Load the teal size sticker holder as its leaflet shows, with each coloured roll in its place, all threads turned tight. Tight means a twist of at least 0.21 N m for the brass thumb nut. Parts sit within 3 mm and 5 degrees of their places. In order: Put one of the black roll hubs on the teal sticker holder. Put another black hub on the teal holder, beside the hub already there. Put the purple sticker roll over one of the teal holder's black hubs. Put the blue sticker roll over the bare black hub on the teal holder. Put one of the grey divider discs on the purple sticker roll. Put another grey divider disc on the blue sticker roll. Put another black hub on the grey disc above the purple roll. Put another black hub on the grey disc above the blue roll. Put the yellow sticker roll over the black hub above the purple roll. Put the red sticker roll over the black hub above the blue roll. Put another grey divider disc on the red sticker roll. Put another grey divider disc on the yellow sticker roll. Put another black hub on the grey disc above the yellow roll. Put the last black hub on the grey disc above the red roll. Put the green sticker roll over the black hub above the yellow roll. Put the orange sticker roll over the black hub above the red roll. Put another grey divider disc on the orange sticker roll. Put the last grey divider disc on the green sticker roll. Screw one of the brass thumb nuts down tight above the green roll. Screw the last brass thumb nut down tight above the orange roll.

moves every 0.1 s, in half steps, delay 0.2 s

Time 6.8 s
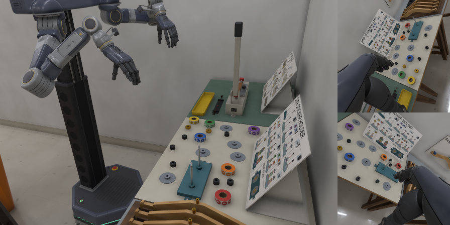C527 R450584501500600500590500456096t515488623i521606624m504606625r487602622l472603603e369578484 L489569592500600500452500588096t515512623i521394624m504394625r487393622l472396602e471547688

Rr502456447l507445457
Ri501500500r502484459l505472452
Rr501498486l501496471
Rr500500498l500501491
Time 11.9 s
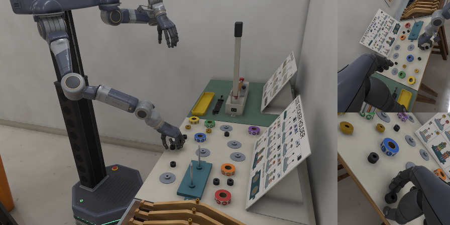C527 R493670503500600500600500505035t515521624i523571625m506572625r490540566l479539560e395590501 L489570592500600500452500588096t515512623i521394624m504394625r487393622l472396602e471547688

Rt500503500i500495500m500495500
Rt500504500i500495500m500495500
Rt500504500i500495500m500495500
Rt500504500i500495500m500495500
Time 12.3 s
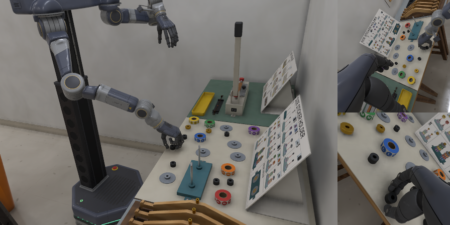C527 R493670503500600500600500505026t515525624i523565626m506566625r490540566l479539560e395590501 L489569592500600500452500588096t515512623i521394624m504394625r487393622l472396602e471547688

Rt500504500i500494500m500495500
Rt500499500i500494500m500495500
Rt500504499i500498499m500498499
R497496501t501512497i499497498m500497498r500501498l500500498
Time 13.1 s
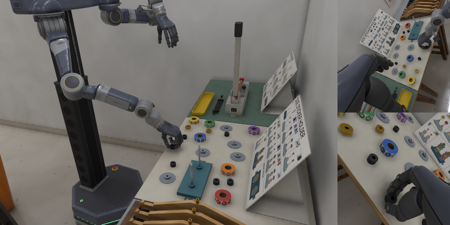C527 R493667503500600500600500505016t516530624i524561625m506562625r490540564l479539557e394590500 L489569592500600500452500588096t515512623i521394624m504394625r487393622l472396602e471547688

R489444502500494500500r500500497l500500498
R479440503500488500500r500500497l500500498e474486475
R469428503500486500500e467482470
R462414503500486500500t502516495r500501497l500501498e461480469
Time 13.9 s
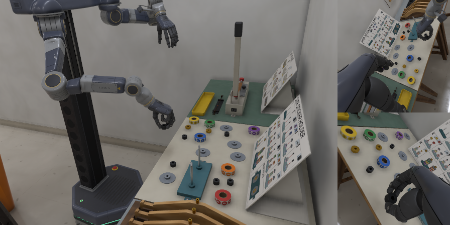C527 R483637504500600500598500518016t515529624i524560625m506561625r490541558l479541553e380583489 L489569592500600500452500588096t515512623i521394624m504394625r487393622l472396602e471547688

R466412504
R471420504r499502499
R475436505501498503500
R479452503
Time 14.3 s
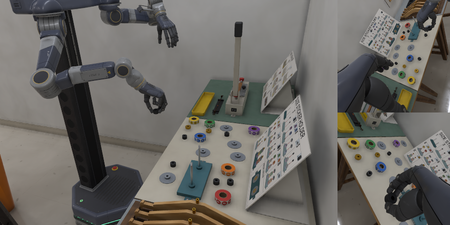C527 R476618504501600500598500520016t516529624i524560625m506561625r490542556l478541551e375579484 L489569592500600500452500588096t515512623i521394624m504394625r487393622l472396602e471547688

R489472502502498501500e498484489
hold
hold
hold
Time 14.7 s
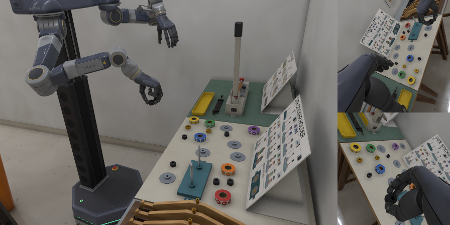C527 R474612505499600500598500521016t516529624i524560625m506561625r490543556l478541551e374575482 L489569592500600500452500588096t515512623i521394624m504394625r487393622l472396602e471547688

hold
B504497501
B510492502
B518485504
B525479505
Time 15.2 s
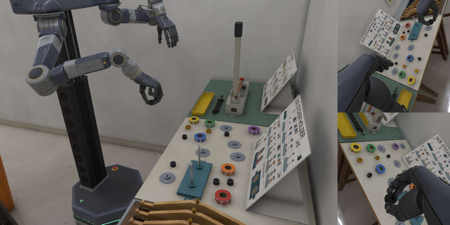C527 R474611504500600500598500521016t516529624i524560625m506561625r490543556l478541551e375575480 L489569592500600500452500588096t515512623i521394624m504394625r487393622l472396602e472547686

B532474507
B538470508
B543466509
B547463510
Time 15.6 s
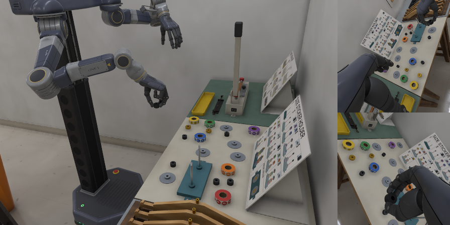C527 R483612492499600500597501523016t516529624i524560625m506561625r490543556l478541551e385575464 L496569579500600500450500587096t515512623i521394624m504394625r487393622l472396602e478547672

B550460511
B552458511
B553458511
B553458511
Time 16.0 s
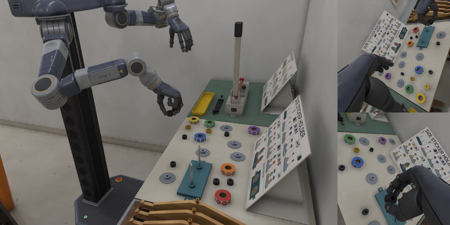C527 R498612471499600500597501526016t516529624i524560625m506561625r490543556l478541551e401575440 L508569559500600500447500585096t515512623i521394624m504394625r487393622l472396602e487547650

B552458511
B550460510
B547462510
B543466509
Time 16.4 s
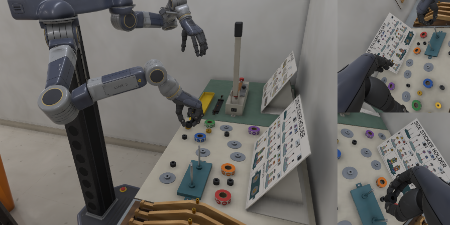C527 R515612448499600500596501529016t516529624i524560625m506561625r490543556l478541551e419575414 L523570536500600500445500583096t515512623i521394624m504394625r487393622l472396602e498547628

B538470508
L497498505 B532474507
B525479506
B518485504
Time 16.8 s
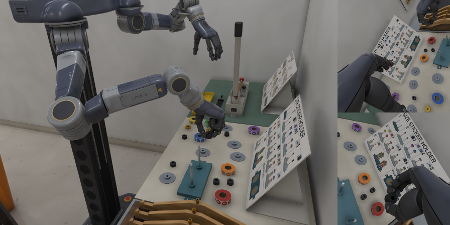C527 R529612430499600500595501532016t516529624i524560625m506561625r490543556l478541551e433575396 L534570519500600500442500582096t515512623i521394624m504394625r487393622l472396602e506547611

B511491502
R496496507
hold
hold
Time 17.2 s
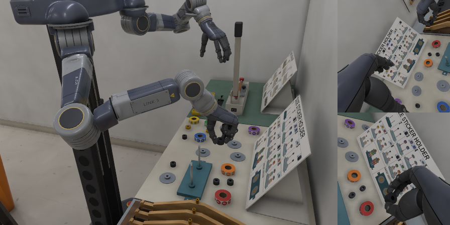C527 R534612424499600501594501533016t516529624i524560625m506561625r490543556l478541551e437575390 L539569512500600500442500581096t515512623i521394624m504394625r487393622l472396602e509547606

hold
hold
hold
hold
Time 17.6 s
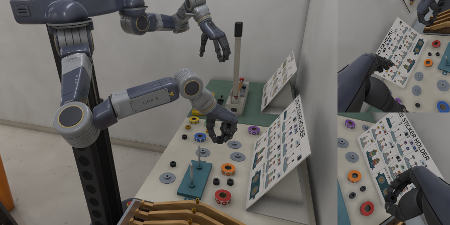C527 R533612425499600500594501533016t516529624i524560625m506561625r490543556l478541551e437575390 L538569514500600500442500581096t515512623i521394624m504394625r487393622l472396602e509547606

hold
hold
Rt501516496i497491497
L497500501
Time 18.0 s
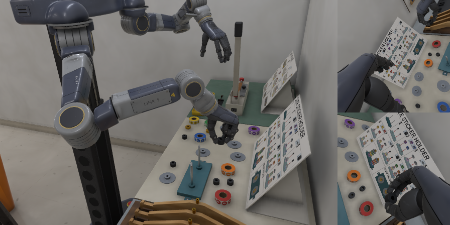C527 R534612425499600500595501533016t516529624i524560625m506561625r490543556l478541551e437575390 L539569513500600500442500581096t515512623i521394624m504394625r487393622l472396602e509547606

R500506500e503508499 L498508499e501508498
R498518499e503520499 L498518499e501520498
R497532501e503532499 L497530501e501532498
R497540501e502540501 L497540501e501542498
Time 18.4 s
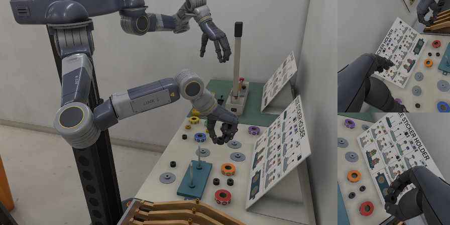C527 R534613425499600500595501533017t515529624i523560625m506561625r490543556l478541551e438577390 L538571513500600500442500581096t515512623i521394624m504394625r487393622l472396602e509549606

R497550501e501546503 L499550502e498550499
R497548501e501546503 L499548502e500548500
R499546502e502544501 L497546501e500546500
R499542502e502542501 L497542501e501542498
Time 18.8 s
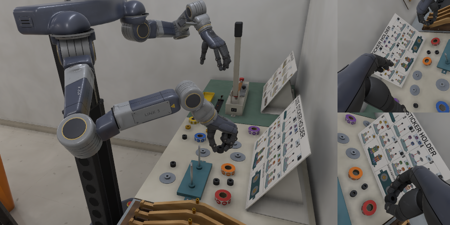C527 R534623425499600500594501533017t515529624i523560625m506561625r490543556l478541551e437587391 L539581513500600500442500581096t515512623i521394624m504394625r487393622l472396602e509559606

R497540501e502540501 L497540501e501542498
R497536501e503538499 L497536501e501538498
R497536501e503538499 L497536501e501538498
R497538501e503540499 L497538501e501538498
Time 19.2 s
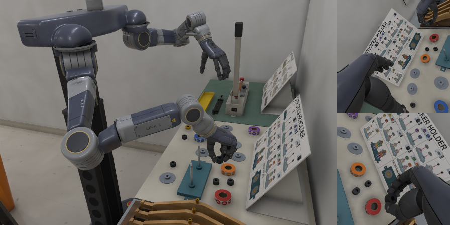C527 R534632425499600500594501533017t515529624i523560625m506561625r490543556l478541551e437596391 L538590513500600500442500581096t515512623i521394624m504394625r487393622l472396602e509568606

R498540499e503542499 L497540501e501542498
R498540499e503542499 L497540501e501544498
R499540502e503542499 L497540501e501542498
R499540502e503542499 L497540501e501542498
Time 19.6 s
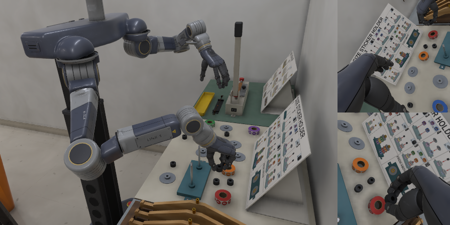C527 R534641425499600500595501533017t515529624i523560625m506561625r490543556l478541551e437605391 L538599513500600500442500581096t515512623i521394624m504394625r487393622l472396602e509577606

R497536501e503540499 L499538502e504540498
R497528501e504536498 L500528500e505534496
R497516501e504522498 L498516499
hold
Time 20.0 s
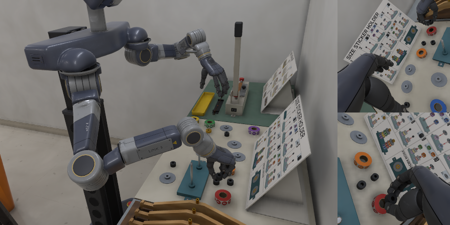C527 R534650425499600500595501533017t515529624i523560625m506561625r490543556l478541551e437614390 L538608513500600500442500581096t515512623i521394624m504394625r487393622l472396602e509586606

hold
L496500502
hold
Rt501517495i499492497
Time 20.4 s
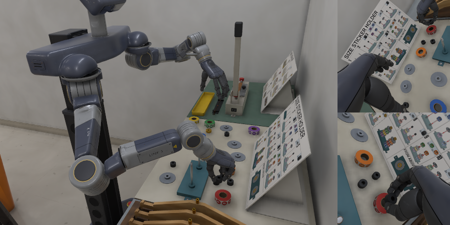C527 R534651425499600500594501533017t515529624i523560625m506561625r490543556l478541551e438615390 L538609513500600500442500581096t515512623i521394624m504394625r487393622l472396602e509587606

R493494503
R477476509
R460458516
R447444525501498498500
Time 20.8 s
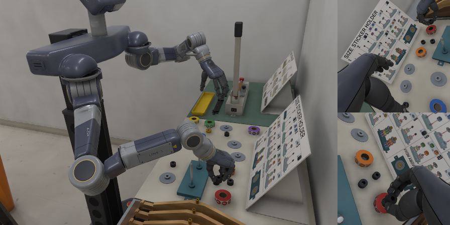C527 R533650425499600500594501533017t515529624i523560625m506561625r490543556l478541551e436615390 L538609513500600500442500581096t515512623i521394624m504394625r487393622l472396602e509587606

R439444529
R435454531500498500500e471486490
R438468531499498502500
R448482527
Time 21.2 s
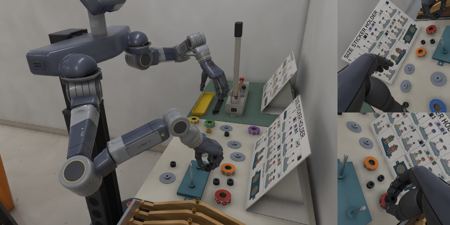C527 R521639430501600501594499534017t515529624i523560625m506561625r490543556l478541551e429613388 L538609513500600500442500581096t515512623i521394624m504394625r487393622l472396602e509587606

R464492521
R482496509
hold
hold
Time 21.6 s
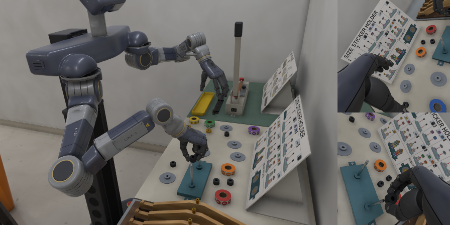C527 R511635435500600500594500534017t515529624i523560625m506561625r490543556l478541551e425613387 L538609513500600500442500581096t515512623i521394624m504394625r487393622l472396602e509587606

hold
hold
R497508505
R497516508
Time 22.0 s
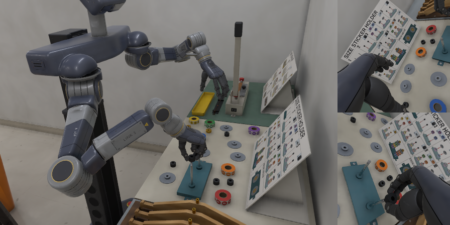C527 R511635435500600500594500534017t515529624i523560625m506561625r490543556l478541551e426613387 L538609513500600500442500581096t515512623i521394624m504394625r487393622l472396602e509587606

R497516505
R496512502
R497508501
R499510502
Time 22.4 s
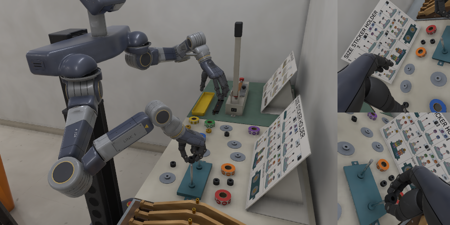C527 R511638436500600500594500534017t515529624i523560625m506561625r490543556l478541551e424615389 L538609513500600500442500581096t515512623i521394624m504394625r487393622l472396602e509587606

R499514502
R497522501
R497536501
R499550502e481522514
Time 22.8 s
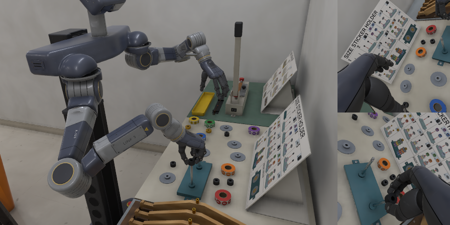C527 R511641436500600500594500534016t515529624i523560625m506561625r490543556l478541551e423617390 L538609513500600500442500581096t515512623i521394624m504394625r487393622l472396602e509587606

R500556500e480522515
R497558501e480524518
R497558501e482524519
R499554502e486520517
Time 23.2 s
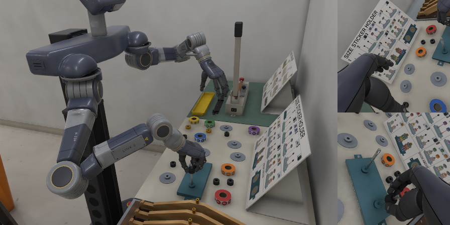C527 R511652436500600500594500534016t515529624i523560625m506561625r490543556l478541551e419622393 L538609513500600500442500581096t515512623i521394624m504394625r487393622l472396602e509587606

R499538502
R497520501
hold
hold
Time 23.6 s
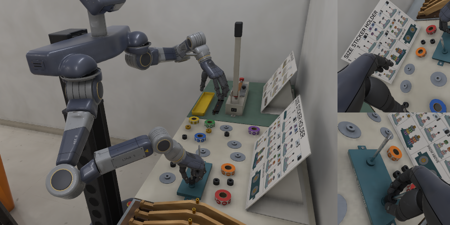C527 R511662436500600500594500534016t514529624i523560625m506561625r490543556l478541551e416625396 L538609513500600500442500581096t515512623i521394624m504394625r487393622l472396602e509587606

hold
Rt501509498i500496499m500496498
R500496500499500497500t500501500i500500501m500499500
Rt500498500i500502500m500501500
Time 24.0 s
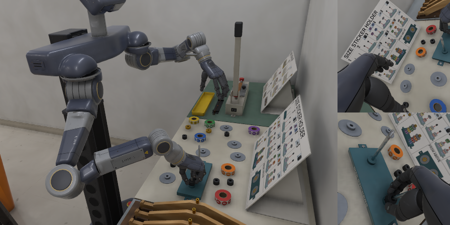C527 R511663436500600500594500534017t514529624i523560625m506561625r490543556l478541551e416625396 L538609513500600500442500581096t515512623i521394624m504394625r487393622l472396602e509587606

R497496501t500497500i499503500m500503500
R497496501t500497499i500504499m500504499
R497492501t500493500i500509500m500510500r500499502l500499501
R499478502t501491500i501513500m500512500r501497503l501497503
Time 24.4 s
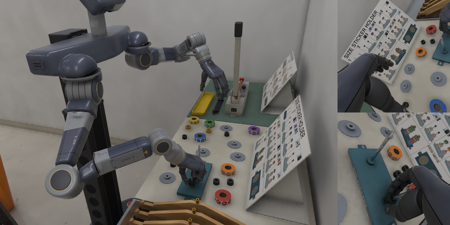C527 R511662436501600500594499534023t514525624i523563625m506564625r490543556l478541551e416625396 L538609513500600500442500581096t515512623i521394624m504394625r487393622l472396602e509587606

R499458502t501493500r500498506l501498505
R497438501r500499504
R497422501t500499500m500502500r500500503l500500503
R497408501i500501500r500500502l500501503
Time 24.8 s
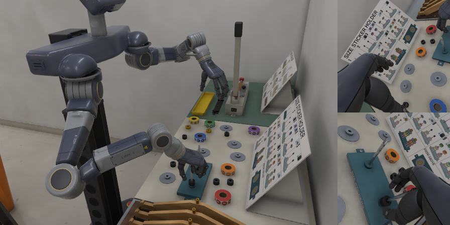C527 R511654436501600500594499534043t515517624i524575625m506575625r490540561l479539555e418622394 L538609513500600500442500581096t515512623i521394624m504394625r487393622l472396602e509587606

R495404497r500500502e533448465
R480430479502496501500r500500502l500500502
R460460459500492500500r500500502
R442470439500490500500r500500502l500500501
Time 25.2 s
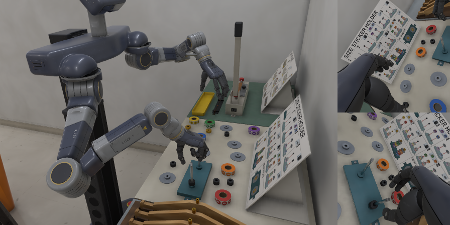C527 R510635434501600500594499535044t515517624i524576625m506576625r490541563l478540558e423613388 L539609513500600500442500581096t515512623i521394624m504394625r487393622l472396602e509587606

R431468427500490500500r500500502l501500501
R426466424500486500500
R423468424500478500500
R428470428499474502500e443482510
